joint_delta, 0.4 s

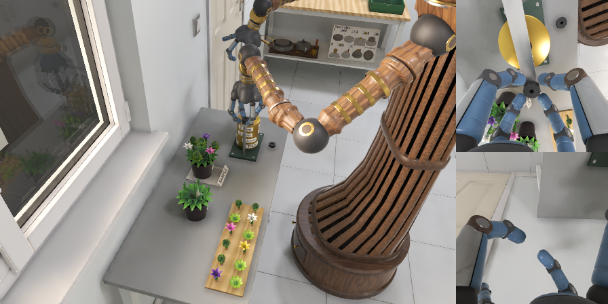R joints 68 75 -99 120 55 -80 19, 661 -331 279, 35 -5 -94, 76 60 25, 36, tips 0 -28 163, 146 0 157, 0 28 162, -146 0 157. L joints 33 53 -83 105 55 -104 88, 609 43 208, 0 -1 -100, -92 -38 1, 38, tips 0 29 179, 29 0 179, 0 -29 179, -29 0 178. Torso joints 459. Camera 617 1286 1098, 4 -75 -66, -100 -6 2

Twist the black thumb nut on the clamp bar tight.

Rt500500500i499500500m500500500r500500500 L479420579502415429933501t500500500i501500500m500500500r500500500
